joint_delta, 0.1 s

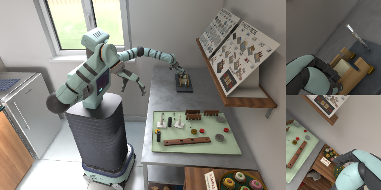R joints 113 92 -58 100 137 -118 77, 456 -327 436, 0 0 -100, 100 0 0, 81, tips 13 -10 103, 18 89 104, 3 90 105. L joints 59 80 -55 78 87 -58 44, 599 490 82, 0 4 -100, -99 -17 -1, 1, tips 13 -31 104, 19 -45 105, 5 -44 105. Torso joints 232. Base. Camera 706 -945 874, -26 78 -57, 96 29 -4

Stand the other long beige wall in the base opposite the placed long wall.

L491500505493515515484499t502482492i499507497m500510495 B500500500
